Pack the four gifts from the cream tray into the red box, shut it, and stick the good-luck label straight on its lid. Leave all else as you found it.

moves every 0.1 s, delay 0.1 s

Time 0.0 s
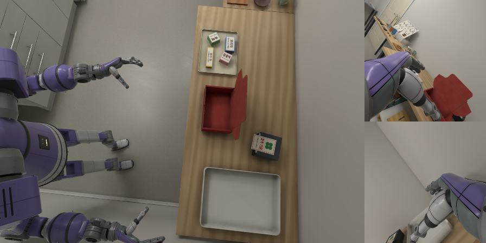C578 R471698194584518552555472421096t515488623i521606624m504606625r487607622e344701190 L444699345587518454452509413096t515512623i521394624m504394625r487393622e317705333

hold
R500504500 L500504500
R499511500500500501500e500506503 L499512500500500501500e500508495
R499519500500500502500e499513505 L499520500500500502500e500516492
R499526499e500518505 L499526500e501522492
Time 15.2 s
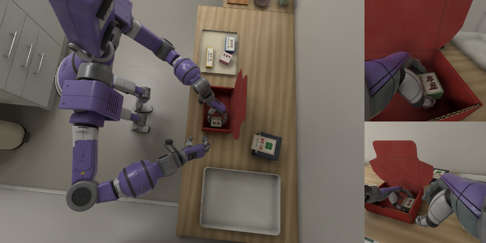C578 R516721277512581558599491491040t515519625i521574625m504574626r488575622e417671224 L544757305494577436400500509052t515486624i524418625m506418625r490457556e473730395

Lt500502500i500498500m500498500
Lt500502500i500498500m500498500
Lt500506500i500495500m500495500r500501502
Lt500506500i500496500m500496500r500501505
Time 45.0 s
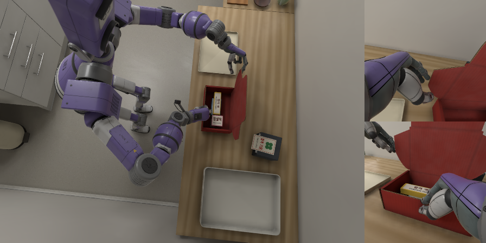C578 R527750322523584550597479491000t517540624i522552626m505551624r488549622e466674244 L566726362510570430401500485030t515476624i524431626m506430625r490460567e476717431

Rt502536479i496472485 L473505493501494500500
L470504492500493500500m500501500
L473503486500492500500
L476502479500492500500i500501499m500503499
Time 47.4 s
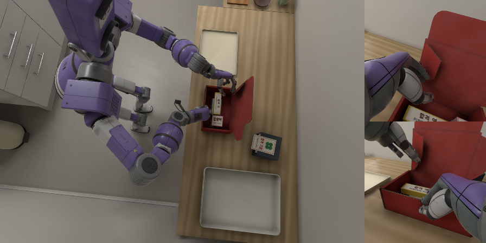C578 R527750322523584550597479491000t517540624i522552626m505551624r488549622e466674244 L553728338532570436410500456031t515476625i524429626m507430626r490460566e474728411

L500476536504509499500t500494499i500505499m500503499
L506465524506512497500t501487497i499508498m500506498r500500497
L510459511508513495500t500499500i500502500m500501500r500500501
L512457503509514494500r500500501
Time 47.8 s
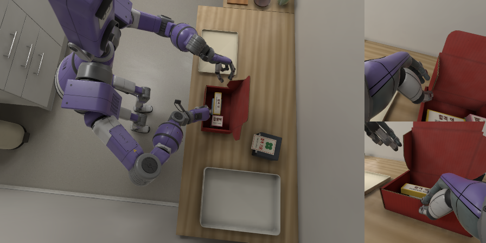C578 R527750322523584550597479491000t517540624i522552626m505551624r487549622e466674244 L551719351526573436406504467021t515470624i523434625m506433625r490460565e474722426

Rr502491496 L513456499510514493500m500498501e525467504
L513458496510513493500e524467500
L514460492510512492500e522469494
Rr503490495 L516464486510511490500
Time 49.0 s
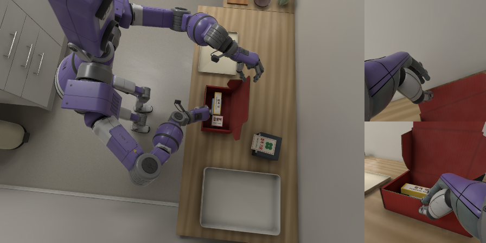C578 R527750322523584550597479491000t517540624i522552626m505551624r487549622e466674244 L567686336533583455409540508025t515473624i523433626m506433625r490460566e494698413

hold
L500506496500500495500
L500513493500501489500
Rt500536480i496471485m500492496 L500519493500501490500
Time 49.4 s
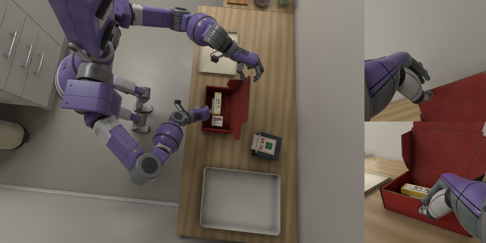C578 R527750322523584550597479491000t517540624i522552626m505551624r487549622e466674244 L567687335535582455410543509025t515473624i523433626m506433625r490460566e494699413

L502519496499500494500
L502513497499500497500
hold
hold
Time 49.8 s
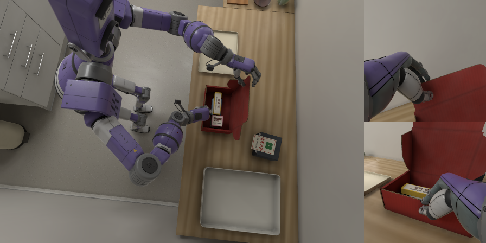C578 R527750322523584550597479491000t516540624i521552626m505551624r487548622e466674244 L568694333543578454415553509025t515473624i523433626m506433625r490460566e491706414

L500501500t500496500i500504500m500503500
Lt500494500i500506500m500505500
Li500507500m500505500
Lt500495500i500507500m500505500
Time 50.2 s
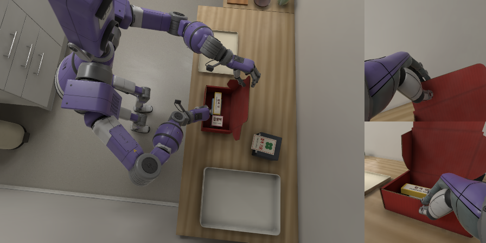C578 R527750322523584550597479491000t516540624i521552626m505551624r487548622e466674244 L568694333543577454416553509019t515470624i524436626m506435625r490460566e490706414

Lt500496500i500507500m500505500
Rt500536480r503489494 Lt500496500i500507499m500505500
Lt500495500i500507499m500505500
Rr502490495 Lt499500500i500502500m500505500
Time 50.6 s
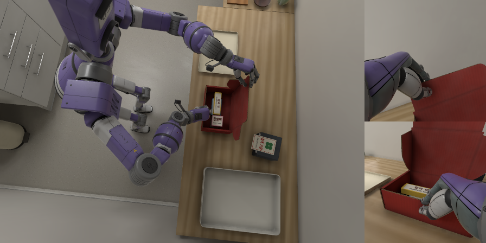C578 R527750322523584550597479491000t516540624i521552626m505551624r488549622e466674244 L568694333543577454416553509007t515465625i524444626m506441625r490460566e490706414

Rr500493495 Lm500505500
Lt500497499i499504499m500501500
Lt502481494i498511496m500506496r500500499
Lt504467485i496518492m499512492r500500497
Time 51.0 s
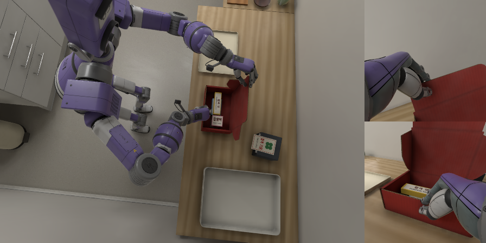C578 R527750322523584550597479491000t516540624i521552626m505551624r488549621e466674244 L568694333543577454415553509005t515466625i524445626m506447626r490460566e491706414

L499501500500500498500t505459477i494522489m498516490
L493501501499500492500r500500497e494509508
L487502501498500485500m498513492r500500497
L483503502498500481500t504462479i493522489
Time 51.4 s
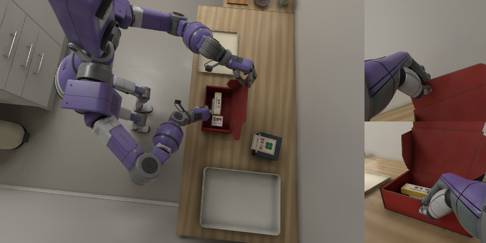C578 R527750322523584550597479491000t516540624i521552626m505551624r488549621e466674244 L567694333545577454416554509000t516462624i526447626m507450623r490460563e489707415

L484505502498500480500m498514491r500500497
L487506502497500480500
L489508502497500479500r500499497
L490509502498500479500
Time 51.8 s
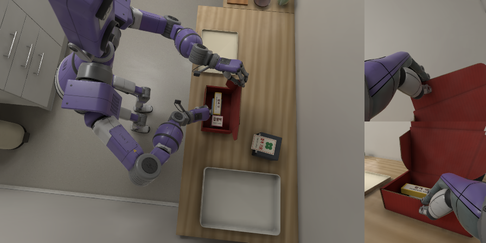C578 R527750322523584550597479491000t516540624i521552626m505551624r488549621e466674244 L560695334565559452436577507000t516461624i524446626m506449623r490460559e480719418

L491511501498500479500
L492512501497500479500t504463479r500499499
L492513501497500479500
L493514500497500481500
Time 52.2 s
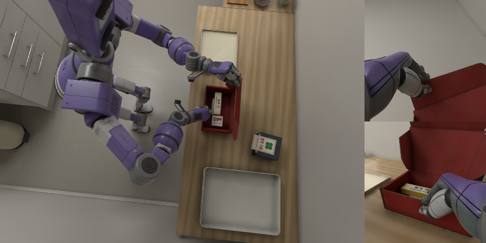C578 R527750322523584550597479491000t516540624i521552626m505551624r488549621e466674244 L556697334579535450461592504000t516461624i524446626m506449623r490459557e467733414

L496515500499500484500r500499499
L497519500499500486500e447510407
L497523500499500484500e462496418
L497524500497499484500t504465480i494523488e481492448
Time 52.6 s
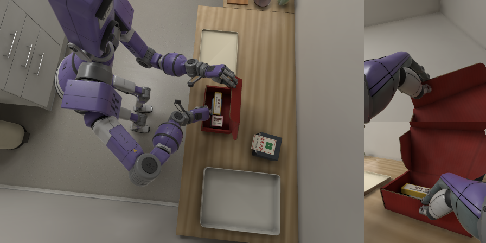C578 R527750322523584550597479491000t516540624i521552626m505551624r488549621e466674244 L554701334585514449485599502000t516460623i524446626m506449624r490457556e446744386

L500523500498499491500e495496483
L502521500499499497500e500500499
L504519500e501501503
L506519500500499502500t503477490i498513494m500510495e502501504
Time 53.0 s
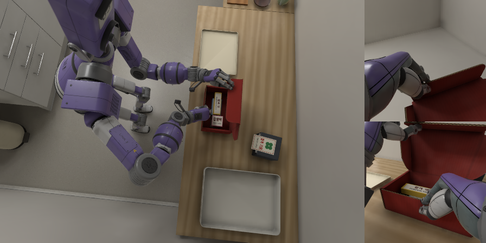C578 R527750322523584550597479491000t516540624i521552626m505551624r488549621e466674244 L552708334586499449501600500000t514460623i523448625m506448623r490457556e442742374

L507518501500500504500t501496499i500501500m500502500e502501506
L507517500501500507500t501500499i500498500m499500500e501502508
L507517500501500510500t500500499i498497500m499500499e500503510
L506515500501500510500t501501499i499498499m499502498e499503511
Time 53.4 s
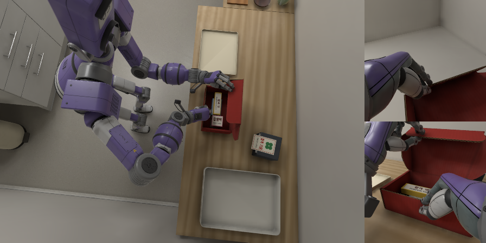C578 R527750322523584550597479491000t516540624i521552626m505551624r488549621e466674244 L554713334586501449498600500002t514462624i524447626m507443625r490457556e442742376

L504510500t501501500i499498500m499504498e500502507
Lt501505500i500492500m499501497r500501503
Lt501508500i500491500m499500497r500502506
Lt501506500m499500497r500503507
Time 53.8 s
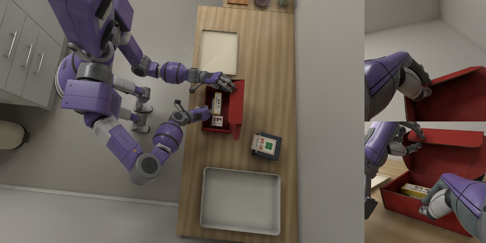C578 R527750322523584550597479491000t516540624i521552626m505551624r488549621e466674244 L555716334586508449491600501009t514465624i523444625m506436627r490457556e442743378

Lr500501506
Rt499535480 Lr500500504
Lm500505498
L502502500500500502500
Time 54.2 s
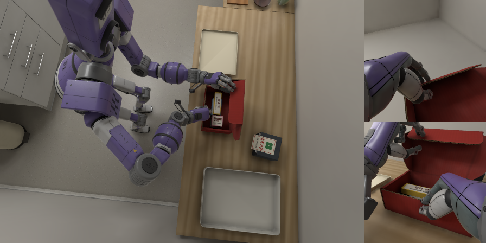C578 R527750322523584550597479491000t516540624i521552626m505551624r488549621e466674244 L555717334586509449491600501023t515471624i523435625m506431625r490460564e442743378

L499496501501499507500m500506498r500500501
Rt499529485i497476488m500493496r501494497 L496488501502499512500t500499501m500507499e501507532
R499503500t499512496i499491497m500497499r500498499 L494481501502500516500m500507499
R499501500t500499500i500501500m500501500r500501500 L494476501501500518500i501500500m500506499
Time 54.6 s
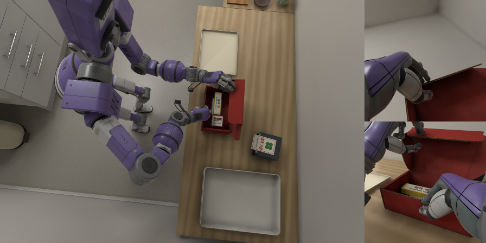C578 R527750322523584550597479491000t516540624i521552626m504551624r488549621e466674244 L554714335585517450482598503022t515471624i523435625m506433625r490459566e442744385

R499500500t500499500r500501500 L493472501501500518500
R500499500t500498500i500501500m500502500r500501500 L492471501502500518500m500502500
Rt499499500i500504501m500502500r500502500 L484478503503500519500m500499501
Rt499496499i500507499m500505500r500506500 L475484503503500519500m500497501e524482526
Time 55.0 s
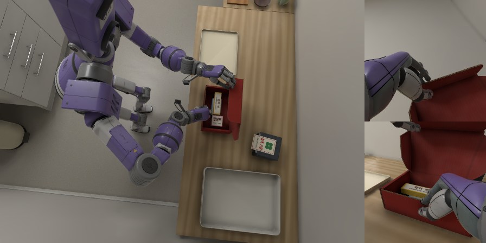C578 R527750322522584549597479491000t517537624i521553626m504552624r488551621e466674244 L551705335579536450461592504018t515470625i524435625m506438624r490459566e456740408

Rt499490500i500516500m500510501r500512500 L471495501502501518500m500498501e514488516
R500498500t499497500i500506499m500502501r500505500 L473505499502501518500e507495506
R500487499t499496501i500505500m500505501r500506500 L480517496501501518500
R499472496t500493500i500505499m500508500r500509500 L486524492500502518500
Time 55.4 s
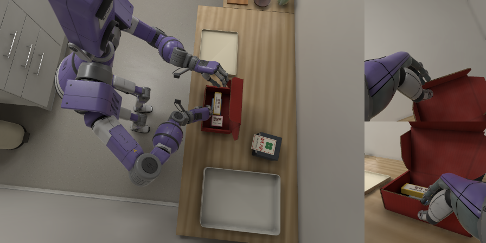C578 R527749322522584549597479491017t515530624i521564626m504560625r488560621e466673244 L539702335564559451435576507020t515470625i524435625m506436625r490459566e462735415

R497463486502502500500t500493500m500510500r500510500 L489530490500502518500
R496461474505504500500t500496500 L491532490500502518500
R495468461508506499500t500499500 L492533489500501518500
R494476451509508499500 L492533489500501518500e498502493
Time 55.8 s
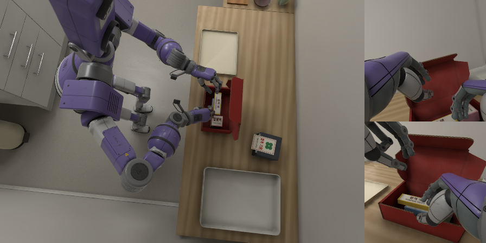C578 R526735316524582551597479487029t515524624i521569625m504569625r488569621e458665238 L533714331545573449418557508020t515470625i524435625m506436625r490459566e461737412

R493481446510508499500 L491533489499502518500e499501494
R493483447510508499500 L492533489499502518500
R494486454509508499500 L492530490500502516500
R496488463507507499500 L493526492500501514500
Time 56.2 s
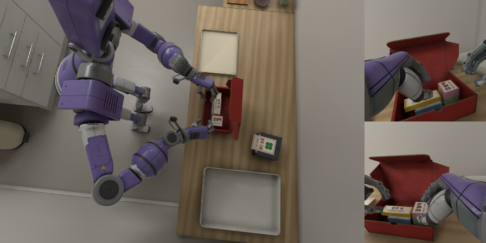C578 R524726295532574559594481473030t515524624i521569625m504569625r488570621e435665227 L529729327524582447406533510020t515470625i524435625m506436625r490459566e460738409

R498492477505504500500 L496517495500501509500
L499507498
L500500500500500500500
L500500501
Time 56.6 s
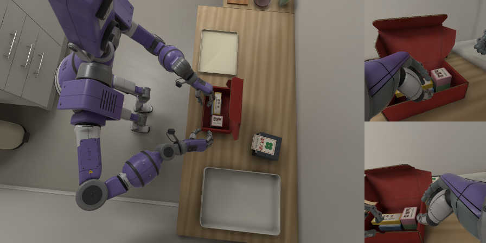C578 R523722285536569562592483466030t515524624i521569625m504569625r488570621e425667225 L526736324512584447403521511020t515470625i524435625m506436625r490459566e459738407

R500500500
R500500498
R501500495499501500500
R502499490498502499500
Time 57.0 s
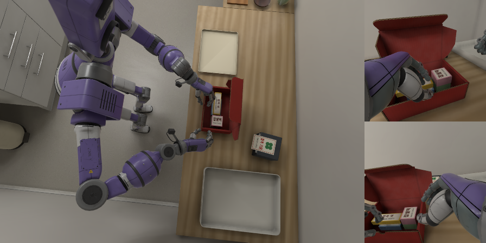C578 R523722285536570562593483466030t515524624i521569625m504569625r488570621e425667225 L526736324512584447403521511020t515470625i524435625m506436625r490459566e459738407

R503498485498504499500
R503498480497505500500
R503497475496506500500
R503497471496506500500e489501498
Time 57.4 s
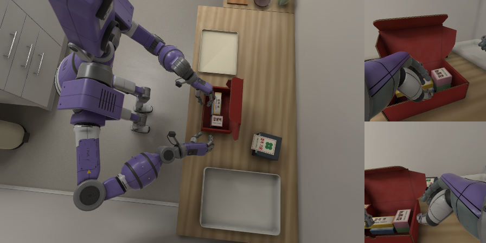C578 R524722280539571559591481463030t515524624i521569625m504569625r488570621e422667225 L526736324512584447403521511020t515470625i524435625m506436625r490459566e459738407

R502497468497507500500e488501499 Le499499500
R501497467497507500500e487504498
R501498468497507500500
R501500468498507500500
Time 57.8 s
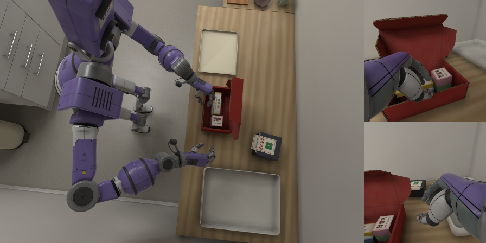C578 R526720265545574551587479455030t515524624i521569625m504569625r488570621e417668224 L526736324512584447403521511020t515470625i524435625m506436625r490459566e459738407

R500501471499507501500e489512500
R500502475499506501500e492511501
R501503480500504501500e497506501
R503504486502502501500e502497500
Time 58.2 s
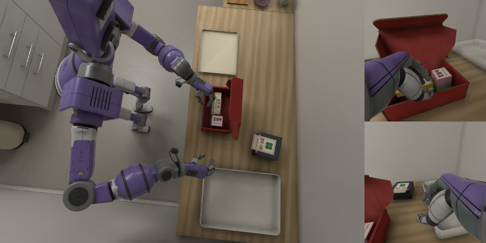C578 R526721253548575545582479447030t515524624i521569625m504569625r488570621e413673224 L526736324512584447403521511020t515470625i524435625m506436625r490459566e459739407

R505505491503500502500e498528503 Le499499499
R507505497503499501500e498539504
R512505508504496501500e505544505
R517506518505492501500
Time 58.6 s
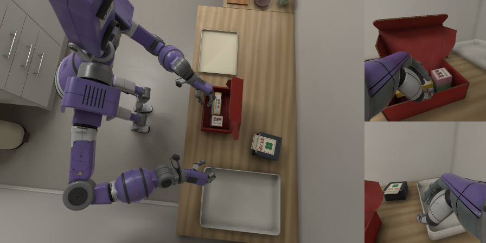C578 R527722246549575544580481444030t515524624i521569625m504570625r488570621e411676224 L527736324512584447403521511020t515470625i524435625m506436625r490459566e459739407

R520503523504491500500
R518499522503491499500
R513497518502492499500e516511503
R513496518502493499500e516505502
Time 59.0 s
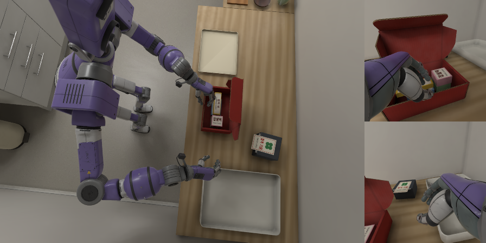C578 R533724254543573553586485451030t515524624i521569625m504569625r488570621e417689227 L527736324512584447403521511020t515470625i524435625m506436625r490459566e459739407

R513495517502493498500e516506503
R511494516501493498500e513506503
R509495515501494498500e511503502
R507495512500495499500e510502502
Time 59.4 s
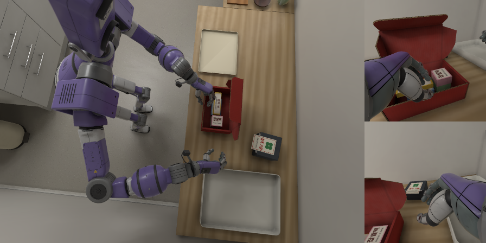C578 R537722261539570559590484460030t515524624i521569625m504569625r488570621e423692228 L527736324512584447403521511020t515470625i524435625m506436625r490459566e459739407

R506496509500496499500e508502502
R504497506
hold
hold
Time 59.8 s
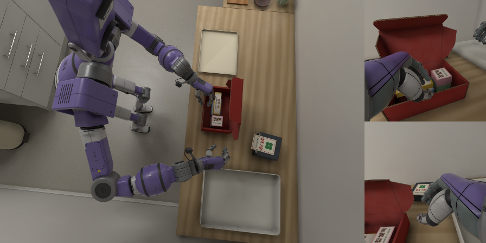C578 R540720266536570562592483466030t515524624i521569625m504569625r488570621e427693229 L527736324512584447403521511020t515470625i524435625m506436625r490459566e459738407

R501500500 L500501500
R509502502 L501508499
R519504504 L501516498
R529505506 L500521497e494503503
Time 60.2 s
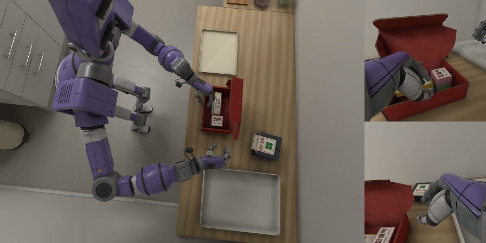C578 R541720266536570562592483466030t515524624i521569625m504569625r488570621e428694229 L527737324512584447403521511020t515470625i524435625m506436625r490459566e458739407

R533505506 L499522497
R530505506 L500521498
R524504505 L500518498
R514503503 L500512499
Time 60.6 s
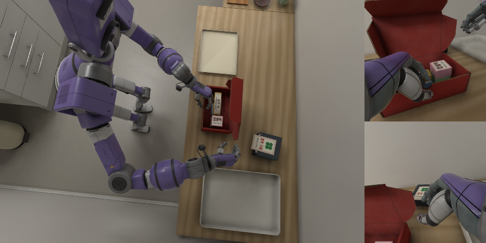C578 R554722269536570562593483466030t515524624i521569625m504569625r488570621e440701236 L527746323512584447403521511020t515470625i524435625m506436625r490459566e455740408

hold
hold
Lt500496500i500502500m500503500r500501502
Lt500494500i500504500m500505500
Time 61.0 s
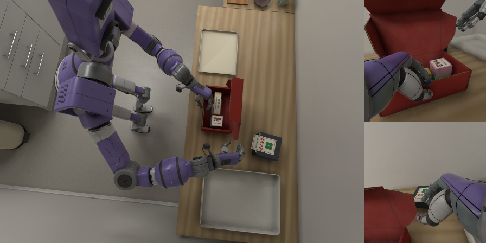C578 R557723270536570562592483466030t515524624i521569625m504569625r488570621e444702238 L527748323513584447403522511020t515470625i524435625m506436625r490459564e455740408

Lt500494500i500505500m500505500
Lt500494500i500505500m500505500
Lt500494500i500505500m500505500
Lt500499499i500505500m500505500
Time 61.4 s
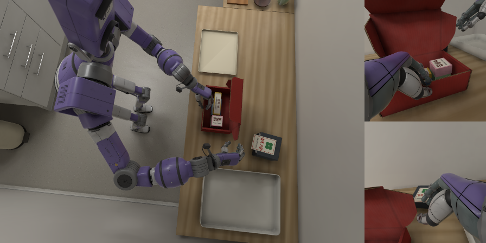C578 R557723270536570562592483466030t515524624i521569625m504569625r488570621e444702238 L527748323513584447403522511009t515465625i524440625m506441626r490459565e455740408

Li500505500m500506500
Li499505500
R501501501500500501500 Lt500497499i499501500m500501499
R502504509502500505500 L499507500t501487496i499504498m500503497r500501500
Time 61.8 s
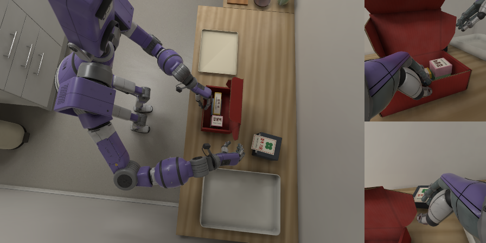C578 R557723270536570562592483466030t515524624i521569625m504569625r488570621e444702238 L527748323513584447403522511002t515465624i524446626m506448626r490459565e455740408

R503509519504500509500 L499509499t503473489i497510494m499510493r500500498
R500511523505501511500 L499511500t505461479i496517491m498516490r500500497
R493510521504502510500 L499512500t505461478r500499498
R484507516502503506500 Lr500499498
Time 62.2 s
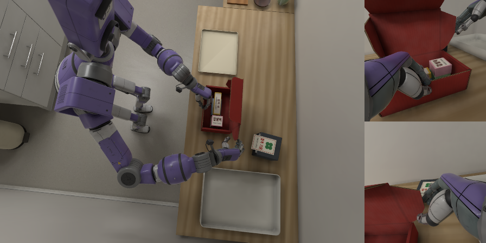C578 R557725275530570564593492465030t515524624i521569625m504569625r488570621e447703240 L527748323513584447403522512000t516462624i523448624m506450623r490458563e455740408

R477505512501505503500e481498490 Lm498515491r500499498
R476503512500506501500e480498490 Lr500499498
R478503517500507500500m500497500e483502494 Lr500500498
R483502523501507500500
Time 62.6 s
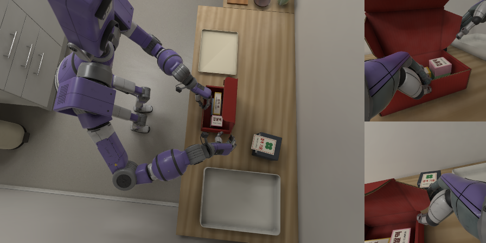C578 R549728282530571564591500458032t515524624i521570625m504572626r488570621e441703237 L527748323512584447403522512000t516461623i523448624m506450623r490456560e455741408

R490500526501507500500i499497500
R497500529500507500500
R503500529500507500500i500495500m500501500
R508501529500507500500i501494499
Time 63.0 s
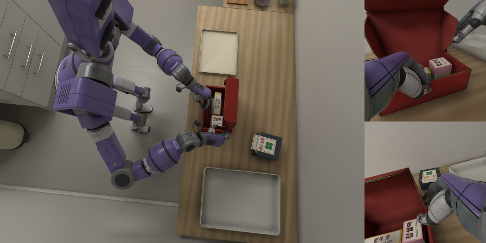C578 R543728291537571560585500448032t515524624i520573626m504569625r488570621e439708239 L527748323513584447403522511000t516461623i523448624m506450624r490455559e454741408

R512502527500507500500i501493499
R517502524500507500500
R521502521500507500500
R523502514500505500500
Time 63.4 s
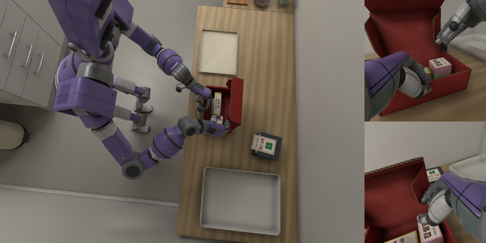C578 R548728302544571556579500439029t515524624i521566625m504570626r488570621e447716248 L527748323513584447403522511000t516460623i523448624m506450624r490455559e454741408

R524501508500503500500i500501500e520500516
R524501503i500503500
R523501501500501500500
R515501500i500503500 Lr500501498
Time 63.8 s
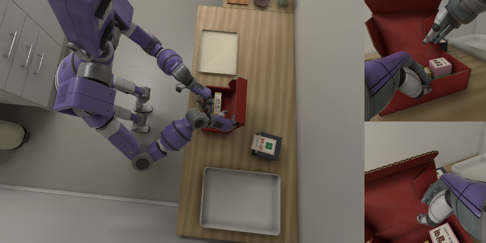C578 R557729306546571554576500435028t515524624i521566625m504569625r488570621e456717256 L527748323513584447403522511000t516460623i523448624m506450624r490455558e454741408

hold
Ri500503501
R499500500
R489500497500498500500i501504501m500502500
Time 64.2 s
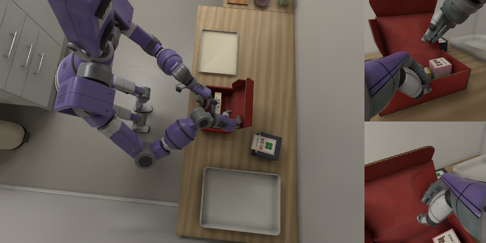C578 R560729306547571553575500434028t515524624i521567625m504568625r488570621e458717258 L527748323513583446403522511000t516460623i524448624m506450624r489456557e454741408

R478500492500496500500 Lt503471486i497513494m499512493
R470500487500495500500 L500508500t501490496i499504498m500504498
R468498483500495500500 L500507500t500501500i500499500m500499500
R473494471500494501500m500499500e469481466 L500505499i499499500
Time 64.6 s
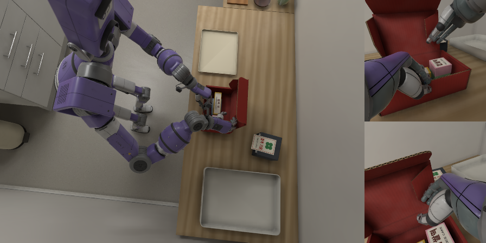C578 R552728304545570555578499437030t515524624i522569625m504570625r488570621e451716252 L527748323513584447403522511000t517461623i524447624m506449624r489456557e454741408

R480488461500493500500t500497500i500505500m500503500r500503500e471471464 Lt500501500i500498500m500498500
R491479464499490499500t500491500i499509500m500508500r500509500 L499504499t500502500i500498500m500498500
R500472475497486498500i499507500m500508500 Lt499505500i500494500m500492500r500500502
R508467484495484496500 Lt499509500i500492501m500490501r500501504
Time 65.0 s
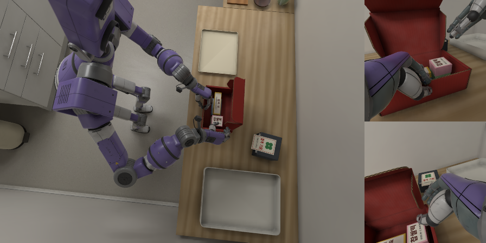C578 R544723291539571559584499446038t515521624i521575626m504573625r488574621e440707239 L527749323512584447403521511002t517464624i524445624m506447624r489456556e455741408

R511466491495483495500m500502500 L499501500t499504501i500496501m500494501r500503508
R513466495495483495500 L499489501t499506501i500493501m500493501
R514467499495483496500 L501476506499500501500t500502500i500496500r501504509
R517466508495484495500 L506470519498499504500t500507500i500491500m500491500r501501505
